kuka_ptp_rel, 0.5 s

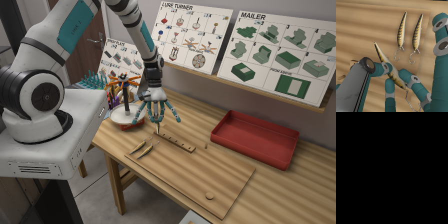R joints -63 46 104 -16 49 -23, 306 376 958, 5 -36 -93, -14 92 -36, 20, tips 0 -13 144, 95 -31 142, 14 12 146, -16 15 147, -97 -31 141. Torso joints 835. Base. Camera 420 -452 1561, -6 83 -56, 100 7 -1

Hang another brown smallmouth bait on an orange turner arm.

PTP_REL {A1 -3.34, A2 -7.64, A3 -2.51, A4 3.45, A5 -5.11, A6 -45.19}
GRIP(5.0)
